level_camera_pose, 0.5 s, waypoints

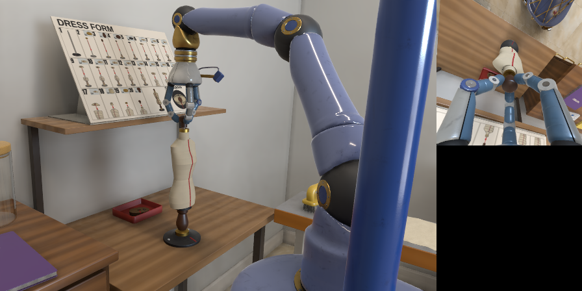R -87 137 964, -1 100 0, -62 0 -78, 21, tips 0 -18 145, 17 8 146, -16 10 145. Base. Camera 492, 1 21 98, 100 -4 0
R478534491499600500438500422021t500500500i500500500m500500500 B500500500

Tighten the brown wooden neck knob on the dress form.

R478534491499600500402500518006t500521488i471486480m525484482
